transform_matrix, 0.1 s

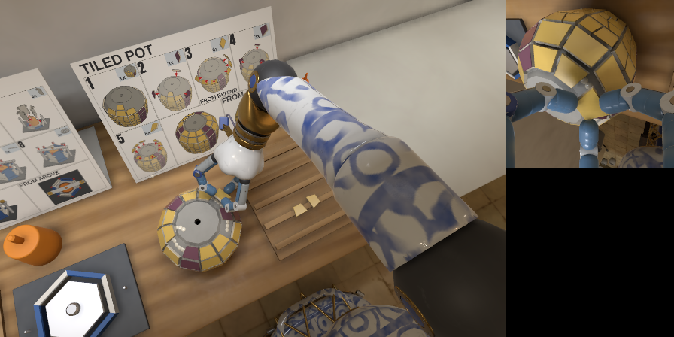R 540 187 144, -22 47 -85, -62 -74 -25, 22, tips 0 -21 133, 16 9 132, -16 8 132. Base. Camera 357 241 713, 34 -22 -91, -44 -90 5
matrix: 0.752 -0.621 -0.223 0.540 -0.473 -0.743 0.473 0.187 -0.459 -0.250 -0.852 0.144; gripper: 0.022; thumb: 0.000 -0.021 0.133; index: 0.016 0.009 0.132; middle: -0.016 0.008 0.132
base: 0.000 0.000 0.000

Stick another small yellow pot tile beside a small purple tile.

matrix: 0.747 -0.627 -0.219 0.539 -0.476 -0.736 0.482 0.188 -0.464 -0.256 -0.848 0.141; gripper: 0.007; thumb: 0.000 -0.017 0.130; index: 0.013 0.006 0.130; middle: -0.012 0.005 0.129
